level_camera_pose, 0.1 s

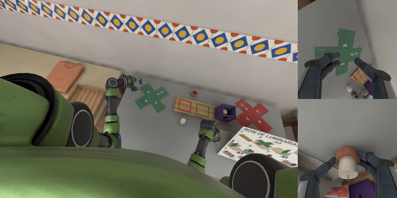R 461 883 134, 29 94 18, -53 0 85, 48, tips 0 -33 145, 12 33 146, -12 32 146. L -83 738 484, 44 86 27, 70 -52 50, 33, tips 0 25 145, 12 -25 146, -12 -25 147. Base. Camera 908, 0 90 45, 100 0 0
R615721283529594518447500585048t500500500i500500500m500500500 L479685371544586527570448550033t500500500i500500500m500500500 B500500500

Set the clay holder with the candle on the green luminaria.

R615720283529594518447500585034t500509499i500491499m500493499
